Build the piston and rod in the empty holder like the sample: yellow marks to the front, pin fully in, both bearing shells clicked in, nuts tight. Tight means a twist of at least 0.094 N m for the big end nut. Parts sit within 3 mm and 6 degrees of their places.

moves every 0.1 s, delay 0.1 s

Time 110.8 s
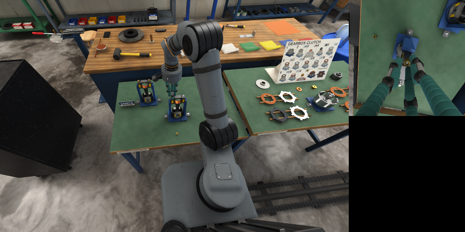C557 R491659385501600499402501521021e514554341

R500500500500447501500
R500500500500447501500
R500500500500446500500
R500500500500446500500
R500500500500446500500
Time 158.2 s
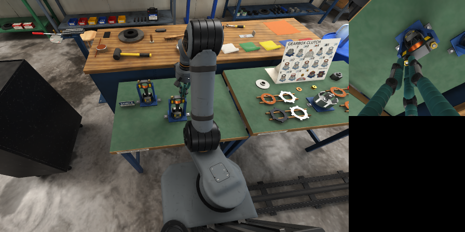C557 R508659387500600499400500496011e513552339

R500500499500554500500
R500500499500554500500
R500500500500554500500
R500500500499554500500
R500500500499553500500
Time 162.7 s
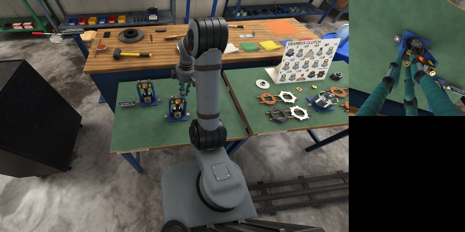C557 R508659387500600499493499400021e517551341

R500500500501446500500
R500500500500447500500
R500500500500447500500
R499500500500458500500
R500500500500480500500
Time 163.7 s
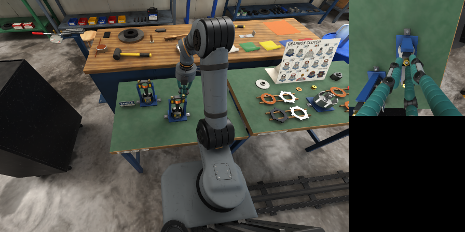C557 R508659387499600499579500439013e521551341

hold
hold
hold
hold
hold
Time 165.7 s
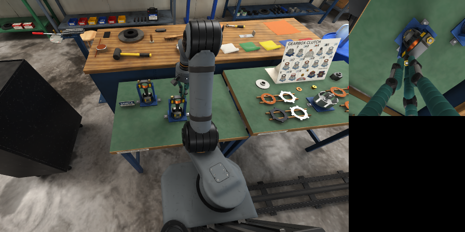C557 R508659387500600500401500515011e513552339

R500500500499554500500
R500500500500554500500
R500500500500554500500
R500500500500554500500
R500500500500554500500
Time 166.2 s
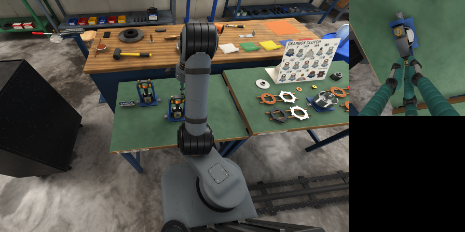C557 R507659387499600499461500592011e510553338

R501500500500553500500
R501500500500553500500
R501500500499554500500
R500500500499554500500
R500500500500553500500
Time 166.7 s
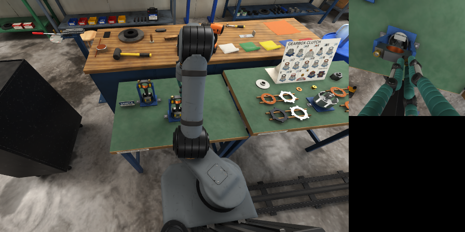C557 R508659387499600499557501582011e508555337

R501500499500553500500
R501500500500542500500
R501500500500521500500
hold
hold
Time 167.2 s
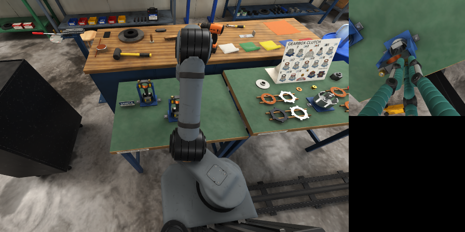C557 R508659387499600500593501538011e508555336

R500500500500500500510
R500500500500500500509
hold
R500500500
R500500500500496500500
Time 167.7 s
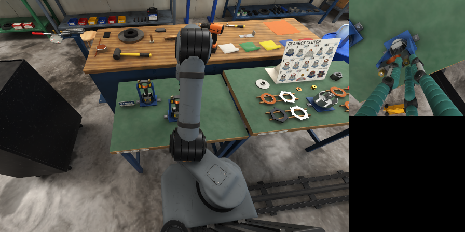C557 R508659387499600500593501538021e507555336

R500500500500477500500
R500500500500457499500
R500499500500449499500
R499499500500447500500
R500500500500446500500
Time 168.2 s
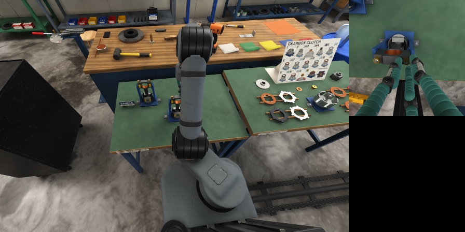C557 R508659387500600499544501590021e509554337

R500501500500446500500
R500500500500447501500
R500499500501447501500
R500500500501446500500
R500500500500446500500
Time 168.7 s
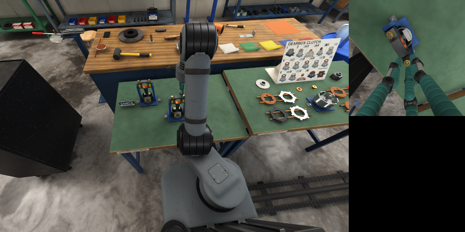C557 R507659387500600500448500585021e511552338

R500500500500446500500
R500500500500446500500
R500500500500446500500
R500500500500447500500e502499501
R500500500500447501500
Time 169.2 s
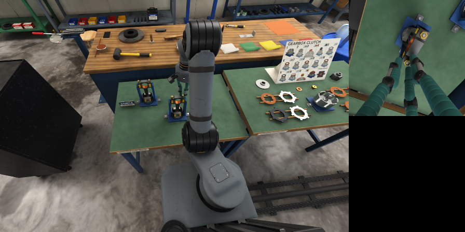C557 R508659387500600499400500501021e513552339

R499500500500446500500
R500500500501446500500
R500500500501447500500
R500500500500447500500
R500500500500446500500
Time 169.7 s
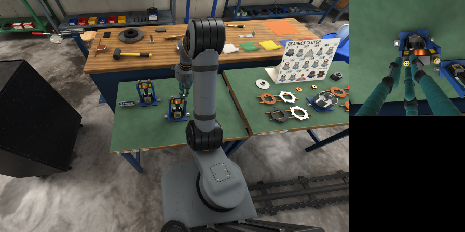C557 R507659387500600500445500416021e516551340

R500500501500446500500
R501500500500446500500
R500500500500447500500
R500500500501447500500
R500500500501447500500
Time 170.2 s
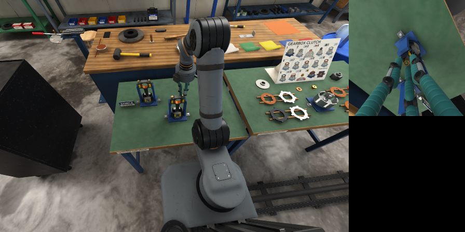C557 R508659387500600500542500409021e519551341

R500499500500450500500
R500499500500468500500
hold
hold
R500500500500500500479
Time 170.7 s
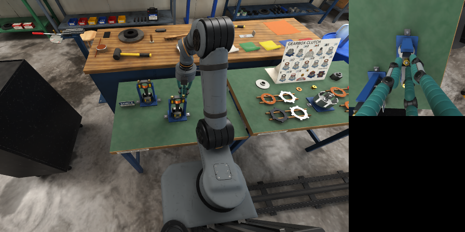C557 R508659387500600500579500439021e520551341

hold
hold
hold
hold
hold
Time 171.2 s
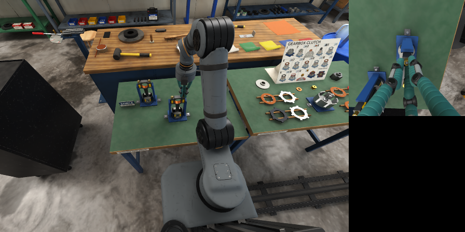C557 R508659387500600500579500439012e520551341

R500500500500504500500
R500500500500523500500
R500500500499543501500
R500500500499552501500
R500500500499553500500
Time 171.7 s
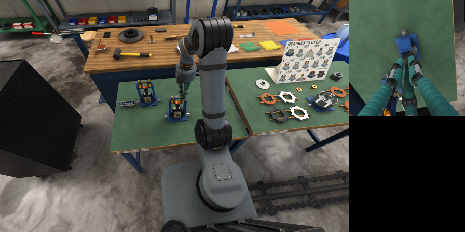C557 R508659387499600499537500407011e519551341

R500500500500553500500e490500498
R500500500500554500500
R500500500499554500500
R500500500499553500500
R501500500499554500500
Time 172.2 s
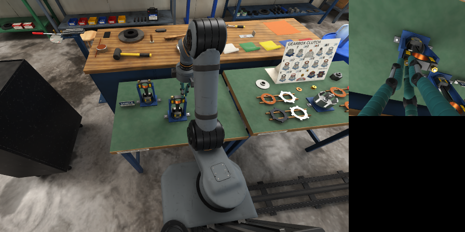C557 R508659387499600499442499418011e515551340

R500500499499554500500
R500500499500554500500
R500500500500554500500
R500500500499553500500
R500500500499554500500
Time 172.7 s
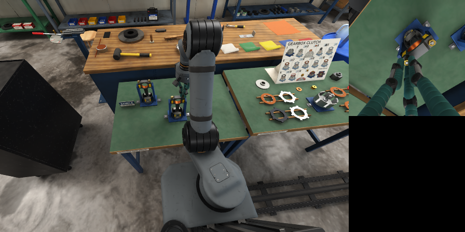C557 R508659387500600499400500505011e513552339

R500500500500554500500
R500500500500554500500
R500500500500554500500
R500500500500553500500
R500500500500553500500
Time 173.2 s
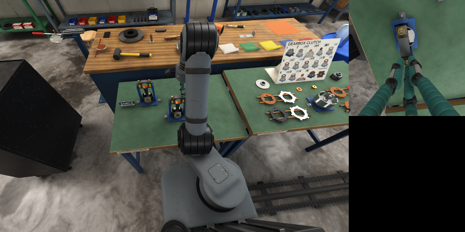C557 R508659387500600499451500587011e510553338

R500500500499553500500
R501500500499554500500
R501500500500554500500
R501500500500553500500
R500500500500554500500
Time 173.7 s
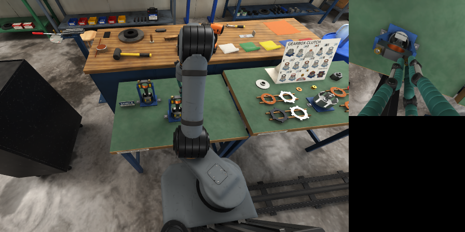C557 R508659387499600499547501588011e509554337

R500500500499554500500
R501500500499550500500
R501500500500531500500
R501500499500511500500
hold
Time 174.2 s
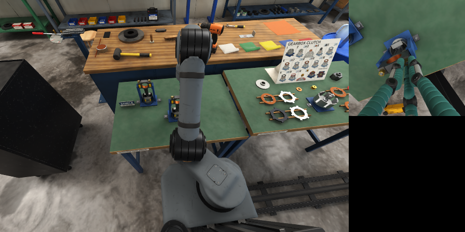C557 R508659387499600499593501538011e508555337

hold
R500500500500500499510
R500500500500500499509
R500500500
hold
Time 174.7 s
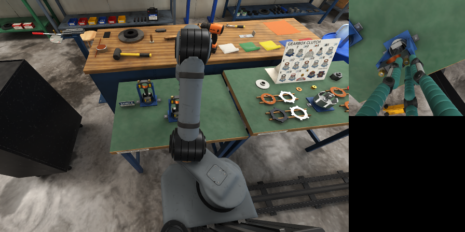C557 R508659387500600500593500538021e507555337

R500500500500488500500
R500500500500466500500
R500500500500451500500
R500500500500447500500
R500500500500447500500
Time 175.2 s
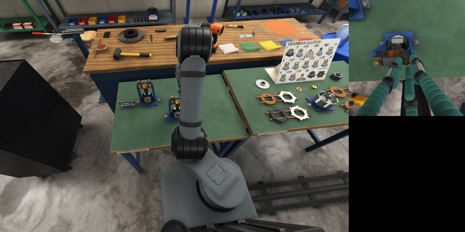C557 R508659387500600499553501585021e508554337

R500500500501446500500
R500500500500446501500
R500499500500446500500
R500500500500447500500
R499500500500446500500
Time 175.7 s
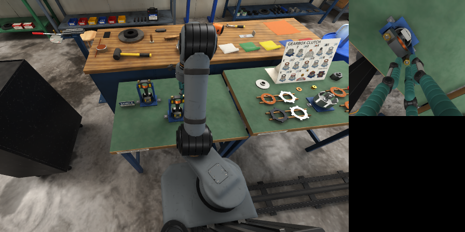C557 R508659387500600499456501590021e510553338

R500500500501446501500
R500500500501446501500
R500500500500447500500
R500500500500447500500e501500501
R500500500500446500500
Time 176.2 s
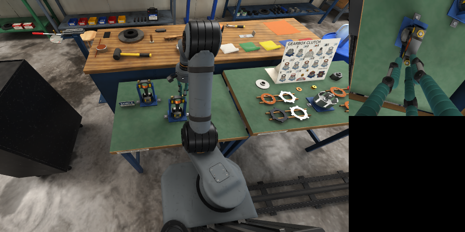C557 R508659387499600499401499511021e512552339

R499500500501446500500
R500500500501446500500
R501500500500447500500
R500500500500446500500
R500500500500446500500
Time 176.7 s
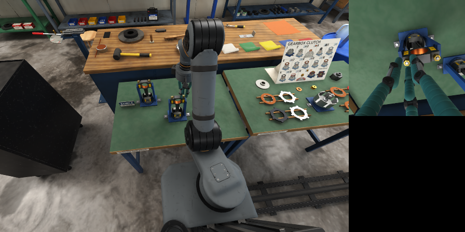C557 R507659387499600499437499422021e515551340

R500500500501446500500
R500500500501446500500
R500499500500447500500
R500499500500447500500
R500500500500446500500
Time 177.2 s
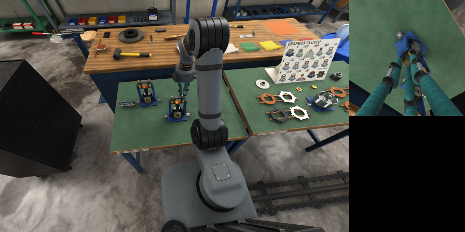C557 R508659387500600499533499405021e518551341

R500500500501447500500
R500500500501459500500
R500500500500479500500
hold
hold
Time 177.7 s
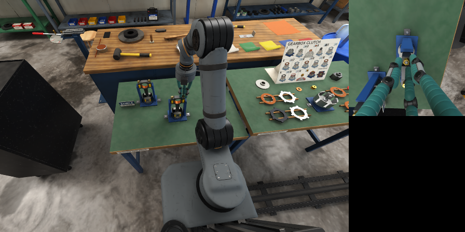C557 R508659387500600499580500439021e520551341

R500500500500501500479
hold
hold
hold
hold
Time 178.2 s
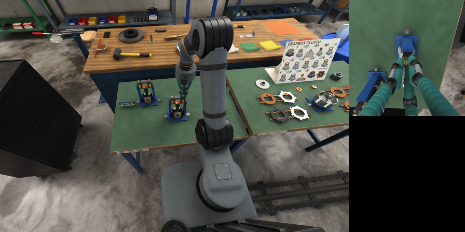C557 R508659387500600499579500439012e520551341

hold
hold
hold
R500500500500512500500
R500500500500533500500
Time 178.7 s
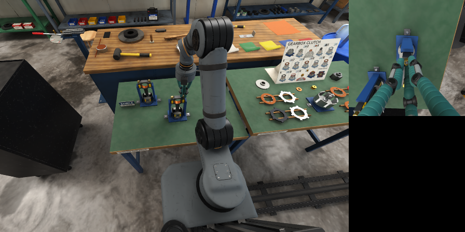C557 R508659387500600499575500434011e520551341

R500500500500548500500
R500500500500553500500
R500500500499553500500
R500500500499553501500
R500500500500553500500
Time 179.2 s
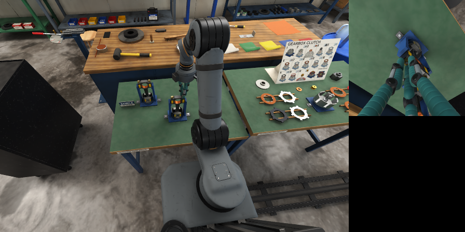C557 R508659387499600499489499401011e517551340

R500500500500553500500
R500500500500553500500
R500500500499553500500
R500500500499553500500
R500500500500554500500e492502497
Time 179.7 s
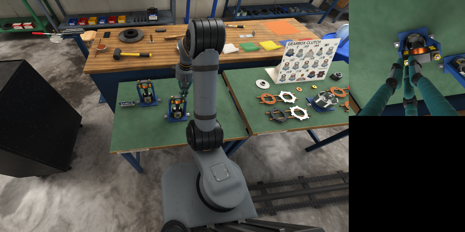C557 R508659387500600499411499455011e515551340

R500500500500554500500
R500500500500553500500
R500500500500553500500
R501500500500553500500
R500500500500553500500
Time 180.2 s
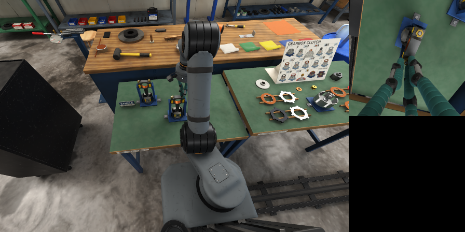C557 R507659387500600499414500551011e511552339

R500500500500553500500
R500500500500553500500
R500500500500554500500
R500500500500554500500
R501500499500554500500
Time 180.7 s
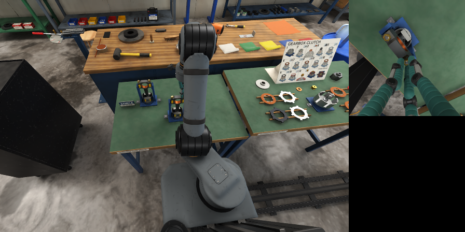C557 R507659387500600499497501600011e509554338

R501500500500553500500
R500500500499553500500
R500500500499541500500
R501500500500520500500
hold
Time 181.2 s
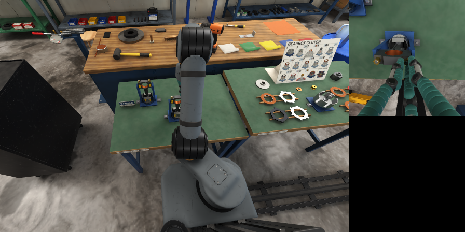C557 R507659387499600499567501575012e508555337

hold
R501500500500501500500
hold
R501500500500501500511
hold
R500500500
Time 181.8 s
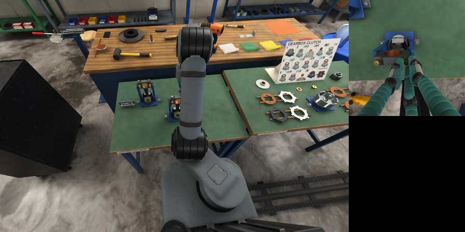C557 R508659387499600499568501574020e508555337

hold
R499495499500501500500
R499485498501502500500
R500480491503508502500
R500482479505517504500
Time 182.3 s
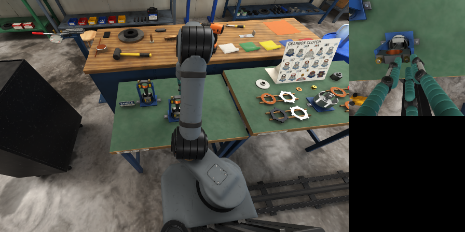C557 R508654385498600501572500570023e508552332

R499488472508527505522
R498495469511536505500
R497502469512541507500
R496506471511543510500
R496508474508542513500
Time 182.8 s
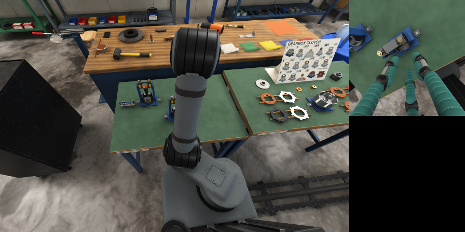C557 R506652370493597525599504510044e505543307

R496509478506539515500
R495507482504535516500
R494503485503530516500e496503481
R494498489504526515500
R494494492504520512500
